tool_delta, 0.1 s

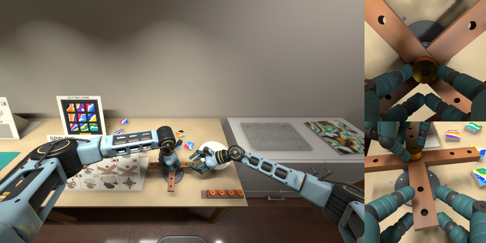R 57 586 313, -81 57 12, 14 0 99, 22, tips 19 -19 131, 19 19 131, -19 20 131, -19 -20 131. L -63 579 295, 0 100 0, 74 0 -67, 24, tips 18 20 131, 19 -20 131, -19 -7 127, -19 6 126. Base. Head 0 43. Camera 698, 0 68 73, 100 0 0

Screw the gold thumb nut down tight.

R500500500500500500501t500500500i500500500m500463479r500537479 L504488501501500574485t501490497i499517494m500502499r500498499 B500500500
